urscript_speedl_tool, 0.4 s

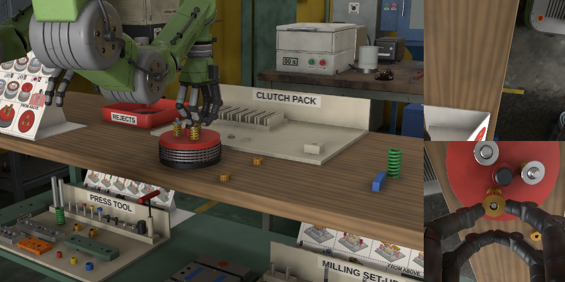R -31 296 1199, 0 100 0, 68 0 73, 17, tips 15 -16 145, 18 17 146, -18 4 141, -18 -5 140. L -337 264 1327, 0 100 0, -48 0 -88, 126, tips 18 91 135, 18 -91 136, -18 -90 136, -18 91 136. Base. Camera 1302, 0 28 96, 100 2 0

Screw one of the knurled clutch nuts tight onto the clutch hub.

speedl(in_tool([0.002, -0.003, -0.001, -0.01, 0.01, 0.27]), a=5) # right
rq_move(249) # right
set_thumb([0.003, -0.002, 0.002]) # right
set_index([-0.004, -0.001, 0.000]) # right
set_middle([0.000, 0.000, 0.000]) # right
set_ring([0.000, 0.000, 0.000]) # right
speedl(in_tool([0.000, 0.000, 0.000, 0.00, 0.00, 0.00]), a=5) # left
rq_move(1) # left
set_thumb([0.000, 0.000, 0.000]) # left
set_index([0.000, 0.000, 0.000]) # left
set_middle([0.000, 0.000, 0.000]) # left
set_ring([0.000, 0.000, 0.000]) # left
set_base([0.000, 0.000, 0.000])
